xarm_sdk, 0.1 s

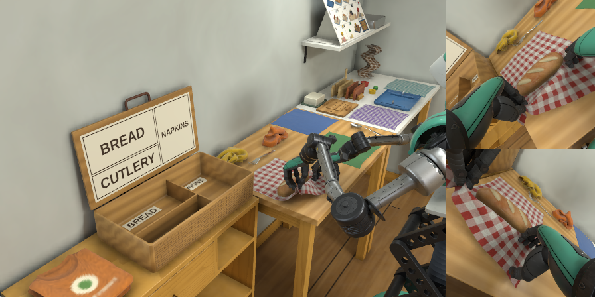R 462 -35 819, 2 2 -100, 100 2 2, 60, tips 15 9 124, 22 85 126, 3 85 125, -13 85 121, -28 87 109. L 492 136 874, -14 3 -99, -98 17 14, 0, tips 13 -40 124, 22 -48 125, 3 -49 126, -12 -47 122, -28 -49 109. Base. Camera -87 1342 1712, 54 -70 -46, -80 -61 0
right.set_servo_cartesian([462.3, -34.8, 819.0, 178.9, -1.0, 91.4])
right.set_gripper_position(532)
right.move_thumb(15.2, 9.4, 124.1)
right.move_index(21.5, 84.6, 125.8)
right.move_middle(3.5, 84.5, 125.1)
right.move_ring(-12.7, 84.6, 121.4)
right.move_little(-28.1, 86.8, 109.5)
left.set_servo_cartesian([491.8, 136.1, 874.5, 172.0, 0.2, -100.0])
left.set_gripper_position(0)
left.move_thumb(12.6, -40.2, 123.7)
left.move_index(21.6, -47.9, 124.9)
left.move_middle(2.8, -49.0, 126.2)
left.move_ring(-12.3, -47.2, 121.9)
left.move_little(-28.0, -48.8, 109.2)
base.move(0.0, 0.0, 0.0)

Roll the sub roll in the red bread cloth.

right.set_servo_cartesian([462.5, -34.7, 814.3, 178.9, -1.0, 91.4])
right.move_thumb(15.4, 9.6, 124.1)
right.move_index(21.4, 84.8, 126.1)
right.move_middle(3.5, 83.9, 125.4)
right.move_ring(-12.5, 84.3, 121.6)
right.move_little(-28.1, 86.6, 109.3)
left.move_thumb(19.8, -75.9, 104.0)
left.move_index(18.2, -27.5, 114.2)
left.move_middle(4.9, -35.8, 119.6)
base.move(0.0, -0.1, 0.0)
